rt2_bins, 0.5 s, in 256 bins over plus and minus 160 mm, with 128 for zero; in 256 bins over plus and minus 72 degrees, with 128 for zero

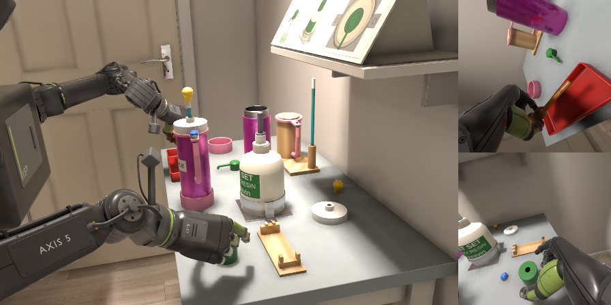R 470 -252 59, 31 67 -67, 91 -42 0, 51, tips 15 1 125, 15 92 126, 6 44 74, -10 40 66, -21 39 60. L 434 278 90, -9 59 -80, -99 -11 3, 9, tips 17 -29 124, 18 -62 125, 6 -45 62, -10 -43 56, -22 -41 51. Base. Camera 382 -857 446, 17 92 -34, 98 -20 -5

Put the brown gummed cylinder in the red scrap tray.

0 128 128 128 128 128 128 119 128 128 128 128 128 128 128 128 128 128 128 128 128 128 128 128 129 110 128 128 130 255 128 128 128 128 128 128 128 128 128 128 128 128 128 128 128 128 128 128
